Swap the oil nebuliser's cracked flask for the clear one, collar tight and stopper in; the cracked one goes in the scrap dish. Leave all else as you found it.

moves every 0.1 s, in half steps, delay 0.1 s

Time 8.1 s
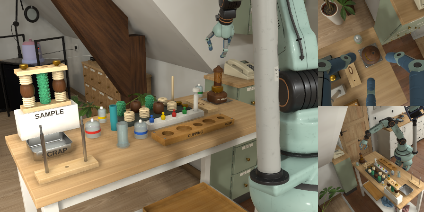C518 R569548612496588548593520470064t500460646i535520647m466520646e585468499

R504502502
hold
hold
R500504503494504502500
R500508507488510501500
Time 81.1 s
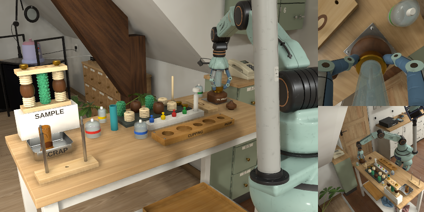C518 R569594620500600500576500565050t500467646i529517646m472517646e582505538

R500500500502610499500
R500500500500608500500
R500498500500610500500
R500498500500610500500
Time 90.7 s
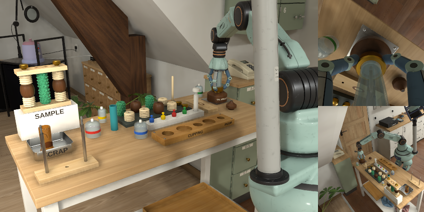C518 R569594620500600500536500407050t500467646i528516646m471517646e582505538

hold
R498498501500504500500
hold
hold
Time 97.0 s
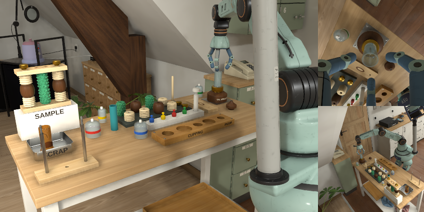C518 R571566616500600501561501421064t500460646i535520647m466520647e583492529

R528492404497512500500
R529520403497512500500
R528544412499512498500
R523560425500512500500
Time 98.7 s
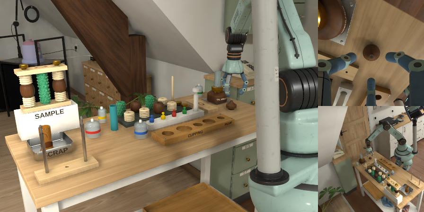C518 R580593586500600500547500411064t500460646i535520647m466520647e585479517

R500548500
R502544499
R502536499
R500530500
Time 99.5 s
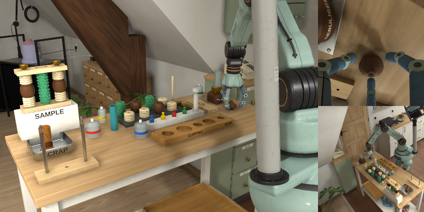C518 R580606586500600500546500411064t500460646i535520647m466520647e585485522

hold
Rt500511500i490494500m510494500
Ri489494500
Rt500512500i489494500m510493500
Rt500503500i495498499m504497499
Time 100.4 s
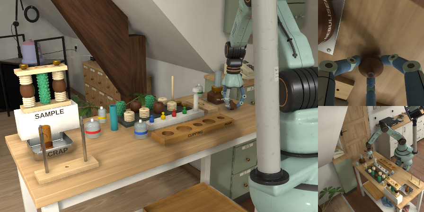C518 R580606586500600500547500411040t500472646i525514646m476514646e585485522

R500488500
R500470500t500529485
R500448503500498500500
R500432503
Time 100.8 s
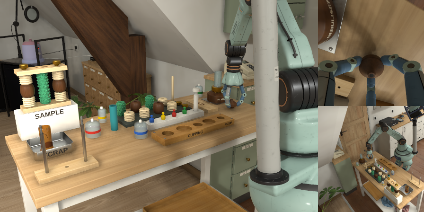C518 R580602586500600500547500412040t500473645i524515646m476514645e585482520

R499416508500496500500
R495410513
R492404523500496500500
R490406534500494500500
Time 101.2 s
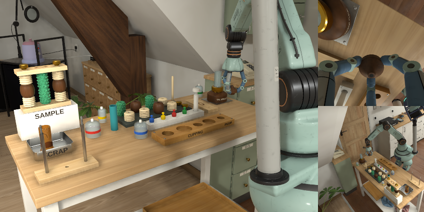C518 R579584589500600500549500413040t500473645i524515646m476514645e586477513

R486414549499494498500
R481428563499494498500
R478444572500494500500
R476462576498494501500
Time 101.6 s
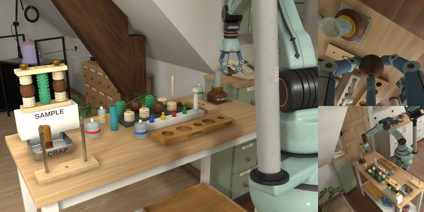C518 R576566600501600500553500415040t500473645i524515646m476514645e585481518

R476478573500494500500i464477474m536480475
R478492569
R482506557501496502500
R487522541
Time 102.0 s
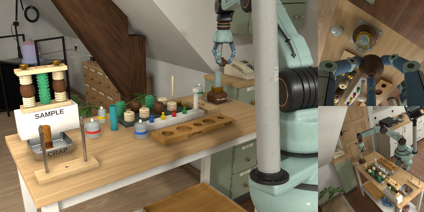C518 R571562615501600500556499417040t500473645i525514646m476514645e583495531

R493528522
R497526510
R500516503
R500510500
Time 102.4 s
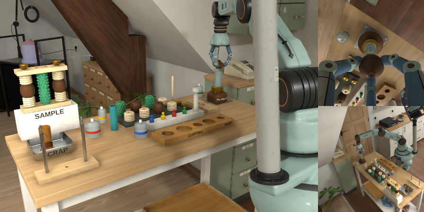C518 R569567620500600500557500418040t500473645i525514646m476514645e583499534

R500502500500498500500
hold
hold
R500508500
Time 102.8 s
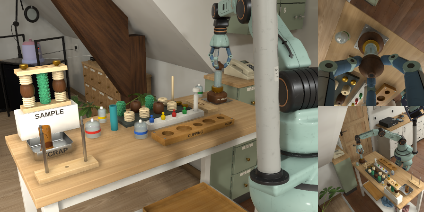C518 R569567620500600500558500418040t500473645i525514646m476514645e583499534

R497516500
R497518500
R500518500
R500518500
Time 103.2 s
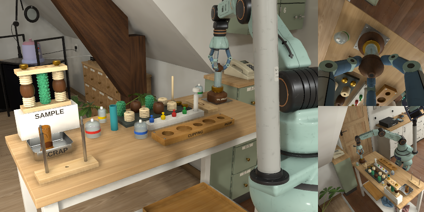C518 R569570620500600500558500418040t500473645i525514646m476514645e582499534

R500520500m536481476
R500522500
R500524500
R501528502
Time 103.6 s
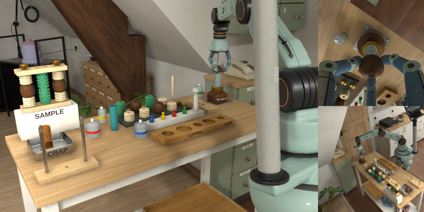C518 R569573620500600500558500418040t500473645i525514646m477515645e582499534

R501534502i463479475m535478476
R501534502
hold
R501526502
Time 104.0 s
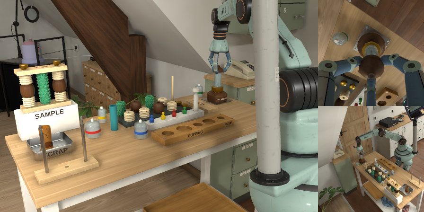C518 R569573620500600501558501418040t500473645i525514645m476514645e582499534

R501516502
R501510502
R500504500
R500504500
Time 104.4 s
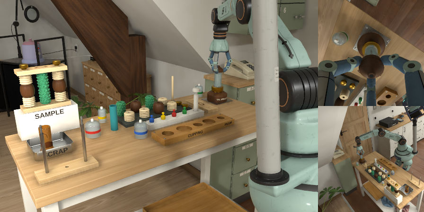C518 R569573620500600500558500418040t500473645i525514645m476514645e582499534

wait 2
R500502500t500515494i480488491m520488491
R500500500t500501500i499500500m501500500
R500500500t500498500i501501500m499501500
R500496500t500496500i503502500m497502500
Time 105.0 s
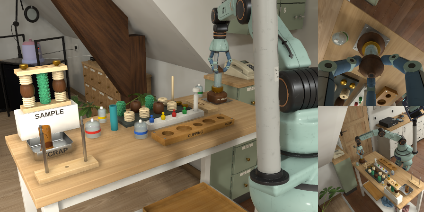C518 R569572620500600500558500418044t500471646i526516646m474515646e582499534

R500482500t500489500i509505500m491505500
R500464500t500476501i521512500m479512500
R502448499507504500500t500481501i517509500m482510500
R502436496514508502500m489506500
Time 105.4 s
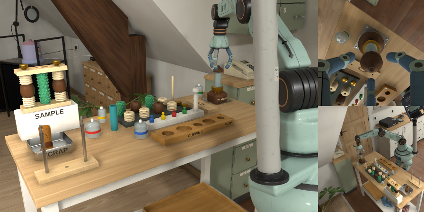C518 R569566620500600502557502418083t500450647i543525646m458525646e582497533

R501426484521514502500
R505422472528518502500i501501500
R506430454530520501500
R509446440530518501500
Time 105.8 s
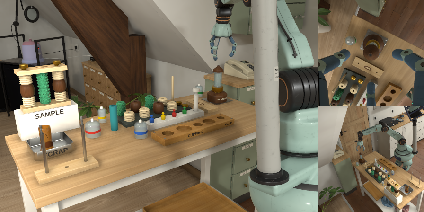C518 R570550615500598521546519413089t500448646i546527646m455526646e584479516

R511466436527508500500
R511484436523496498500
R510500444519490499500
R506508454517490500500
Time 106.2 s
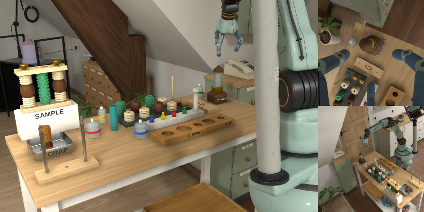C518 R572545602499592539546535418089t500448646i546527646m455527646e586466494

R505516469514492500500
R503520483509496499500
hold
R500506500
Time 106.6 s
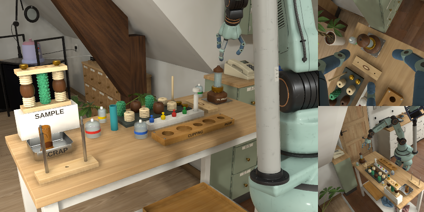C518 R573548597498589546549541423089t500448646i546527646m455527646e587463488

hold
hold
hold
hold
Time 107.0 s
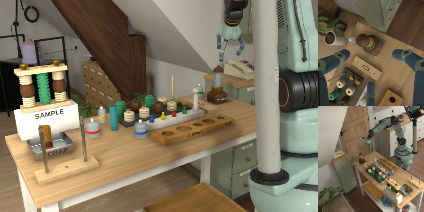C518 R573548597498589546549541423089t500448646i546527646m455527646e587463488

hold
hold
hold
hold
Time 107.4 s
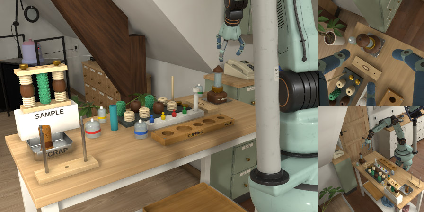C518 R573548598498589546549541423089t500448646i546527646m455527646e587463488

hold
hold
hold
hold
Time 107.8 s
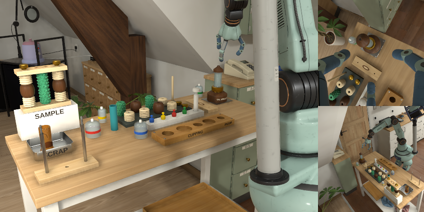C518 R573548598498589546549541423089t500448646i546527646m455527646e587463488

done
